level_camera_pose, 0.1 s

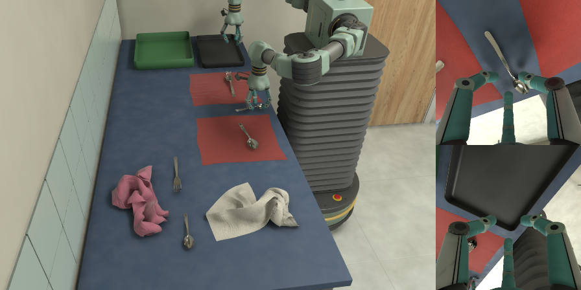R 80 756 1867, 0 100 -1, 99 1 13, 49, tips 0 -33 146, 28 16 146, -28 16 146. L 164 847 1391, 0 100 0, -17 0 99, 40, tips 0 28 146, 24 -14 146, -24 -14 146. Base. Camera 874, 0 61 80, 100 0 0
R520689717500600499599501513049t500500500i500500500m500500500 L541712598500600500483500599040t500500500i500500500m500500500 B500500500

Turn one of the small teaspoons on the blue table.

L541714598500600500483500599040i501500500
